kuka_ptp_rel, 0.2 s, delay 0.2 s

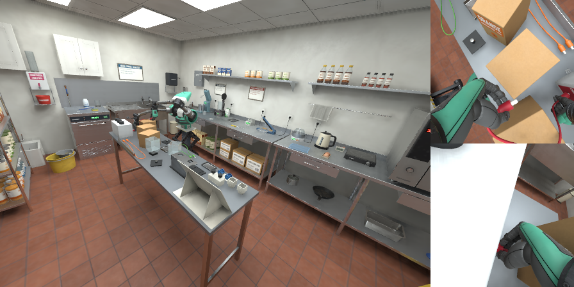R joints 96 29 -94 57 -104 95 -49, 634 -255 915, 13 30 -94, -19 -93 -32, 0, tips 15 42 123, 23 54 127, 6 45 123, -10 43 56, -22 42 51. L joints 140 5 -115 84 -49 73 -19, 461 -118 1098, 14 -66 -74, 0 -75 66, 16, tips 14 -32 125, 22 -63 125, 6 -63 125, -10 -43 56, -22 -42 51. Torso joints 244. Base. Camera 1371 1923 1679, -68 -62 -38, -70 71 9

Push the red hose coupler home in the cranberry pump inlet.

R: PTP_REL {A1 0.15, A2 0.48, A3 0.03, A4 -0.08, A5 0.02, A6 -0.02, A7 -0.58}
L: PTP_REL {A1 -0.63, A2 -0.36, A3 -0.17, A4 -1.06, A5 -0.01, A6 0.23, A7 -0.64}
L: GRIP(0.8)
SET_base({forward 0.2, left 0.1, turn_left 0.06})
